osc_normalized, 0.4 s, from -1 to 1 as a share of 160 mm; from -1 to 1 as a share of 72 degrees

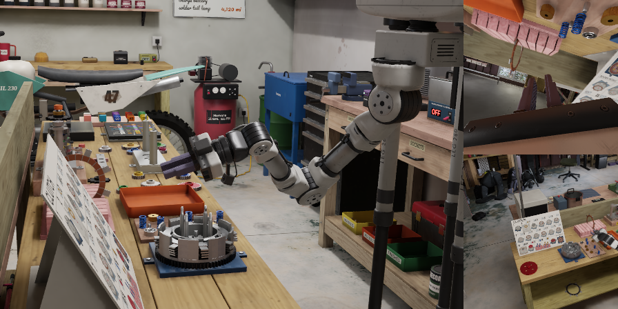R 811 -102 141, 92 -23 -32, 5 87 -49, 16. Base. Camera 1329 1306 511, -43 -88 -22, -90 43 2

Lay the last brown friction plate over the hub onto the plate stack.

[0.156, -0.361, 0.042, 0.215, -0.017, -0.061, 0.71, 0.000, 0.000, 0.000]
